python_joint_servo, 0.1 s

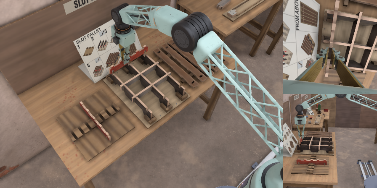R joints -1 65 52 1 63 90, 1073 23 960, -1 2 -100, -100 -1 1, 11. Torso joints 221. Base. Camera 185 649 2171, 43 -37 -83, -64 -76 1
arm.servo_j([-0.018, 1.142, 0.914, 0.017, 1.096, 1.572])
arm.gripper.move(0.011)
torso.move(0.221)
base.move(0.000, 0.000, 0.000)

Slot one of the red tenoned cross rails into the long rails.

arm.servo_j([-0.020, 1.144, 0.924, 0.001, 1.075, 1.597])
arm.gripper.move(0.000)
